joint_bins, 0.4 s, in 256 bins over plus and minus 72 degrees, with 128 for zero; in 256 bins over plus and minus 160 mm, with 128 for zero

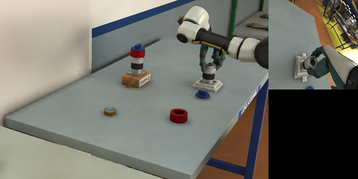R joints 50 9 48 -30 -109 104, 539 -420 81, 0 0 -100, -47 -88 0, 43, tips 16 17 125, 24 76 125, 6 75 125, -10 43 56, -22 41 51. Torso joints 386. Base. Camera 53 1069 575, 44 -82 -36, -87 -49 4

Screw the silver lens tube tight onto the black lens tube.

114 129 153 127 137 96 156 127 111 130 129 139 129 128 139 129 128 128 130 127 128 129 128 128 128 128
